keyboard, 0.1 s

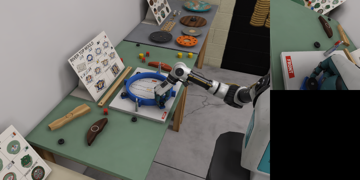R 145 920 1057, 0 100 0, -92 -1 -39, 12, tips 9 28 125, 21 65 126, 7 45 70, -10 42 61, -21 41 56. Base. Camera 970, 0 61 79, 100 1 0

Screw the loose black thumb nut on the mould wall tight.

> x12 thumb 1 1 -1 index -1 0 0
